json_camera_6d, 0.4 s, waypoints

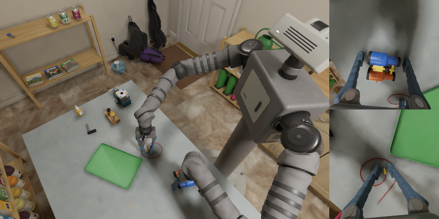R -96 226 1058, -1 79 61, -100 2 -4, 22. L 109 363 958, -2 60 80, -95 24 -20, 124. Camera 1003, 2 -60 -80
{"right": {"position": [-0.096, 0.226, 1.058], "rotation": [0.049, 0.607, -0.793, -0.999, 0.024, -0.043], "gripper": 0.022}, "left": {"position": [0.109, 0.363, 0.958], "rotation": [0.305, 0.768, -0.563, -0.952, 0.235, -0.196], "gripper": 0.124}}

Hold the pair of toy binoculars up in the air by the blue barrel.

{"right": {"position": [-0.096, 0.229, 1.061], "rotation": [0.041, 0.607, -0.794, -0.999, 0.017, -0.038], "gripper": 0.008}, "left": {"position": [0.109, 0.363, 0.958], "rotation": [0.290, 0.771, -0.566, -0.957, 0.222, -0.188], "gripper": 0.054}}
